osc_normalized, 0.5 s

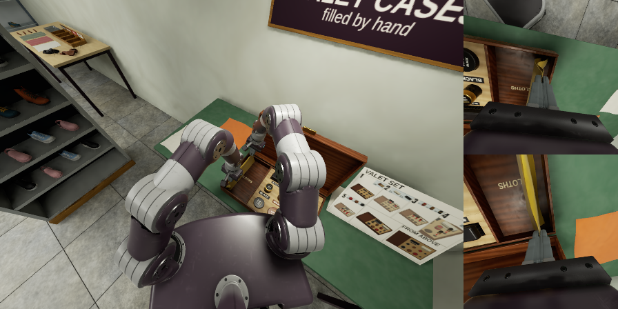R 524 -208 926, 6 5 -100, 71 70 7, 2. L 376 -59 925, 6 4 -100, 71 70 7, 2. Base. Head -8 55. Camera 15 -12 1672, 57 -8 -82, -14 -99 0

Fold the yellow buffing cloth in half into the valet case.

[-0.115, -0.115, -0.103, 0.074, -0.076, 0.000, 0.99, -0.114, -0.117, -0.098, 0.071, -0.063, 0.000, 1.00, 0.000, 0.000, 0.000, 0.000, 0.000]
